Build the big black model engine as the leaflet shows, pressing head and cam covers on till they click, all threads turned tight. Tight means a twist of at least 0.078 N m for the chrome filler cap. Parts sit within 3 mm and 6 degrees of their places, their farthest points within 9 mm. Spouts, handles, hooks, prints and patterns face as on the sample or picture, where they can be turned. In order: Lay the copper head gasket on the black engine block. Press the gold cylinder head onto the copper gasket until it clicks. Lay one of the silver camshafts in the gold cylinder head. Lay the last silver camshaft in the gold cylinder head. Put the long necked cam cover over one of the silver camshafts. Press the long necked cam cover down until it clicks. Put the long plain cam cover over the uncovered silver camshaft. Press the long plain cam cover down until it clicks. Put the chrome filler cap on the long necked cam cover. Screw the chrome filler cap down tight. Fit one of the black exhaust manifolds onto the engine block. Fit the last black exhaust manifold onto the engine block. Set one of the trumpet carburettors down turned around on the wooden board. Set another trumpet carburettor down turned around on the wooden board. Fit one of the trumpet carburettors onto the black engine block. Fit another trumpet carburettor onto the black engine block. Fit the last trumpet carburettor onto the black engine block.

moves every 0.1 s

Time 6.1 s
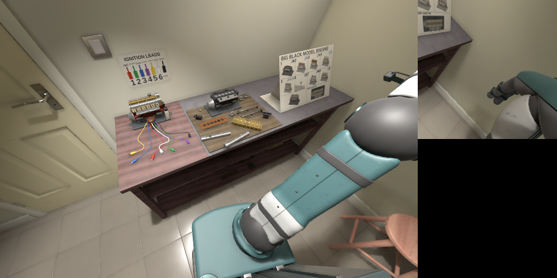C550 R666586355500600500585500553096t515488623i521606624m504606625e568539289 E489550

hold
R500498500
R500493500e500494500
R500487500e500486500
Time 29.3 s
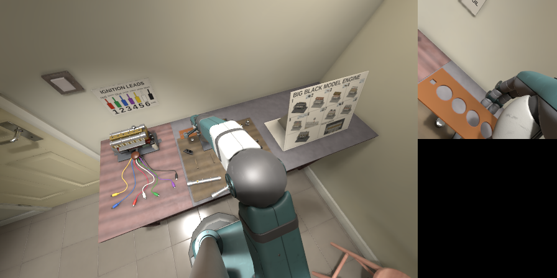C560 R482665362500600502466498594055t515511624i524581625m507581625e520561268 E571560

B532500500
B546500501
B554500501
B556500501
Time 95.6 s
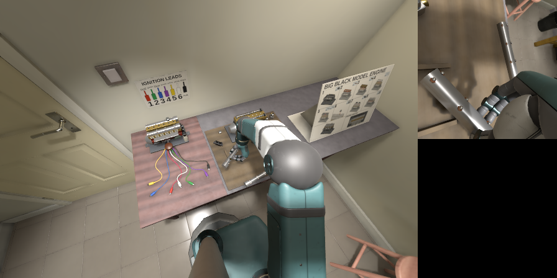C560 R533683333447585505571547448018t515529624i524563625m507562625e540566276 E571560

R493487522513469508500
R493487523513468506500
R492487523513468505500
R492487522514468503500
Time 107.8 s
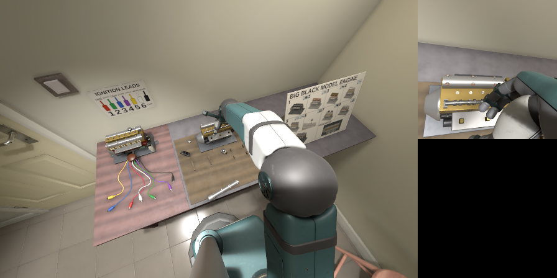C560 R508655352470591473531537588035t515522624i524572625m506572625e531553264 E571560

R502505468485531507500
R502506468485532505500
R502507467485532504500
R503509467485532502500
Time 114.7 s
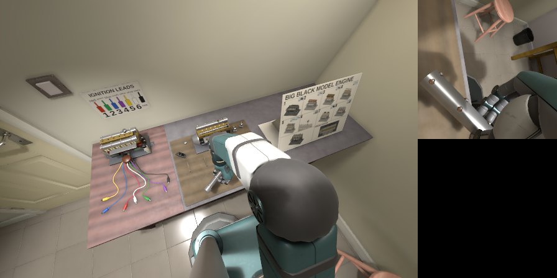C560 R510670300458591496575532442019t515529624i524563625m507563625e525548258 E571560

R497469530510472516500
R497473530511471514500
R497477529511471512500
R496481529512470510500
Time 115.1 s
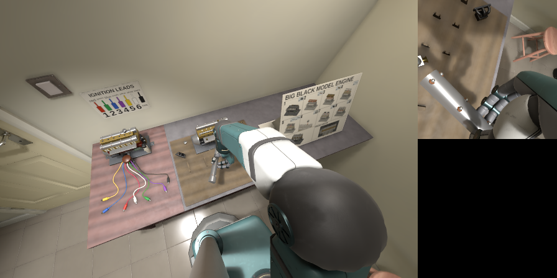C560 R508659312444582488583554482019t515529624i524563625m507563625e529543253 E571560

R496484529512470509500
R496486529513469507500
R497490529513469505500
R497492529514469504500
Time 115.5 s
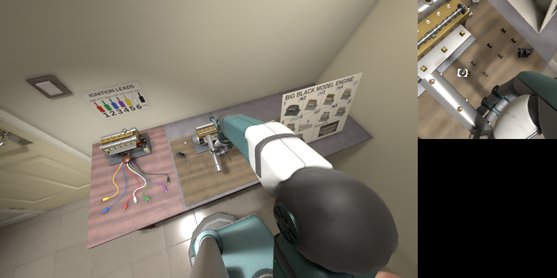C560 R506654324444580477574560529019t515529624i524563625m507563625e531543253 E571560

R497495529514469502500
R496496528514469500500
R496497528514469499500
R496499527514469497500
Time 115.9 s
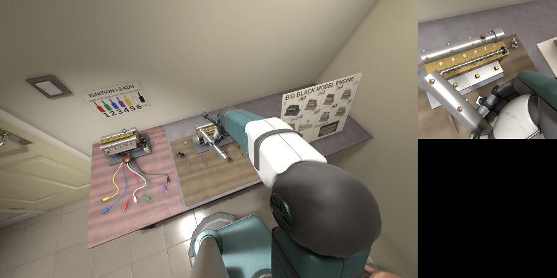C560 R505652335456585471552550569019t515529624i524563625m507563625e531545255 E571560

R496499527515469496500
R496499527515470495500
R496500526515470493500
R496500525515471492500
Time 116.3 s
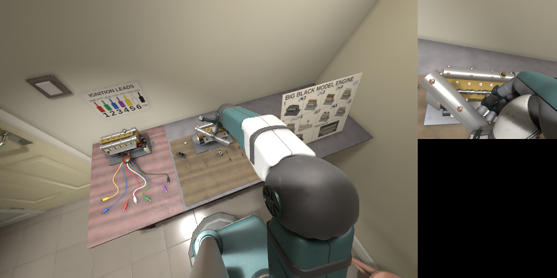C560 R504652347477594474518530594019t515529624i524563625m507563625e530548259 E571560

R496502525516471491500
R496502525516472489500
R497504524516473488500
R497506522515475488500
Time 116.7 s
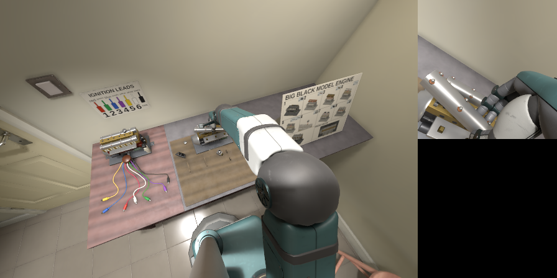C560 R504654358499600492482508598019t515529624i524563625m507563625e529551262 E571560

R498509517513480490500
R499510512509486492500
R500507506505493496500
hold
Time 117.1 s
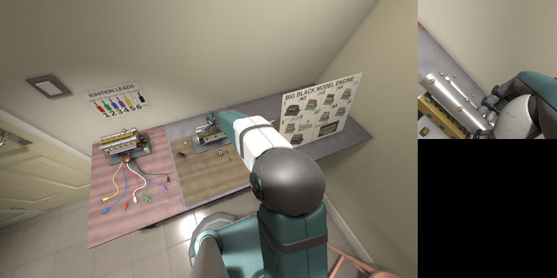C560 R504657363509599503465500594019t515529624i524563625m507563625e528554265 E571560

hold
hold
hold
R505502502
R509504503500500499500
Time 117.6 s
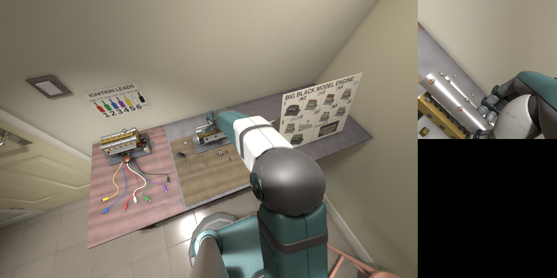C560 R504658363509599503466500594019t515529624i524563625m507563625e528554265 E571560

R509506503
R505506502
R502507501500500500500
R501507500
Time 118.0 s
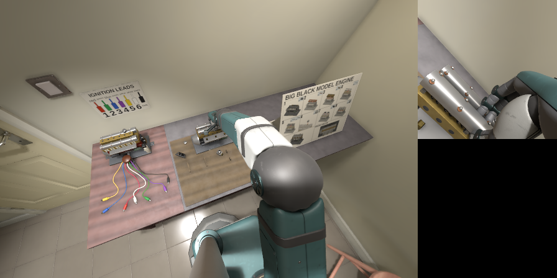C560 R507660364510599503466500594019t515529624i524563625m507563625e529556266 E571560

hold
hold
hold
R500501500
R501503500
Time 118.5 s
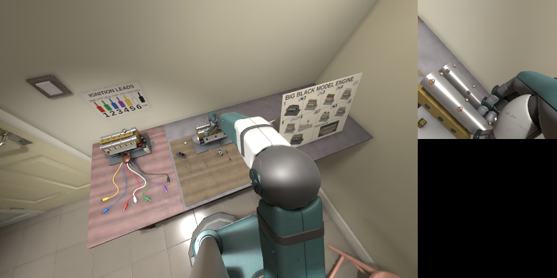C560 R507662364510599503466500594019t515529624i524563625m507563625e529556267 E571560

R501504500
R500505499
R500506499
R500507499
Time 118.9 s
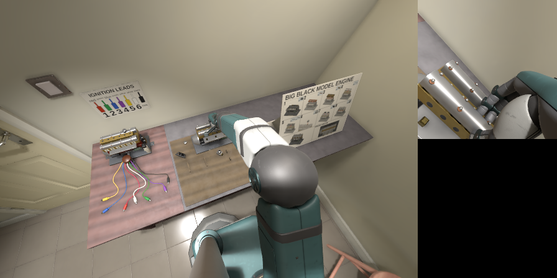C560 R507664364510599504466500594019t515529624i524563625m507563625e529557268 E571560

R500505500
hold
hold
R500500500500500500500
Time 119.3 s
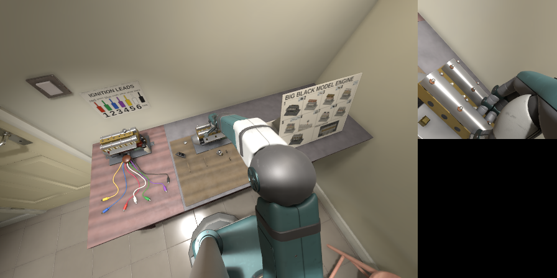C560 R507664364510599504466500594019t515529624i524563625m507563625e529558268 E571560

hold
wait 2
Rt501503500i499498500m500499500
R500501500499500500500t500501500i500499500m500499500
R500502499t500498500i500502500m500502500
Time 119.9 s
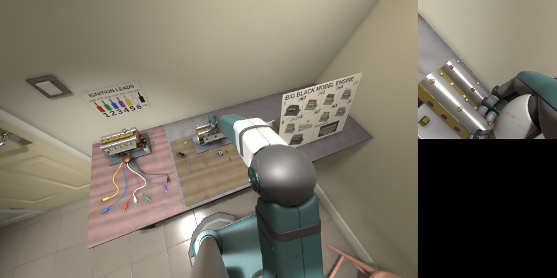C560 R507664364510599504466500594019t515528625i524563626m507563625e529558268 E571560

Rt500496500i500504500m500504500
hold
Rt500498500i500502500
hold
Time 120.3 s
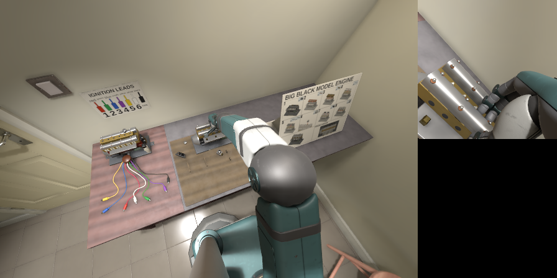C560 R507665364510599504466500594025t515525625i524567625m507564625e529558268 E571560

Rm500504501
R500500500
R500495500m500505501
R499490500
R498487499m500502500
